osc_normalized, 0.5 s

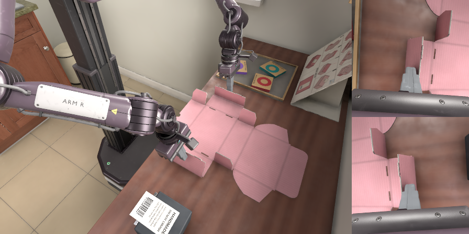R 468 -194 72, 26 15 -95, -3 -99 -17, 0. L 478 189 71, 25 -16 -95, -2 -99 16, 0. Base. Camera 628 -494 679, -34 54 -77, 85 52 -1

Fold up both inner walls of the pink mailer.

[0.003, 0.239, -0.237, 0.295, -0.008, -0.003, 1.00, -0.007, -0.241, -0.234, -0.308, 0.008, 0.008, 0.99, 0.000, 0.000, 0.000]
